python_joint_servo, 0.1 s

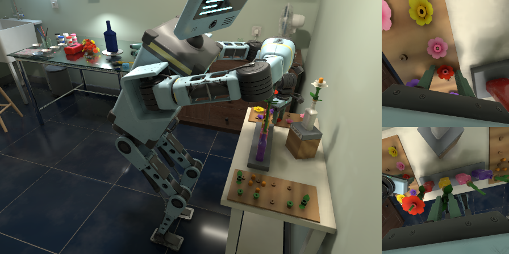R joints 136 6 -88 90 105 -95 85, 451 39 1005, 1 -2 -100, -1 -100 2, 16. L joints 114 45 -97 103 -96 81 -151, 510 224 804, 0 0 -100, -49 -87 0, 49. Torso joints 364. Base. Camera 429 -973 1479, -25 80 -55, 95 31 1
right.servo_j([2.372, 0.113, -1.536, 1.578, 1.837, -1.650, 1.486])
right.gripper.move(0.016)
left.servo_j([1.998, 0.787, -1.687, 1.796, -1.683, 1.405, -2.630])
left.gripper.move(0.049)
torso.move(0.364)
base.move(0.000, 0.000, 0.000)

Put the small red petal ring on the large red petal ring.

right.servo_j([2.354, 0.115, -1.547, 1.589, 1.820, -1.636, 1.491])
right.gripper.move(0.012)
left.servo_j([1.997, 0.787, -1.686, 1.797, -1.684, 1.405, -2.629])
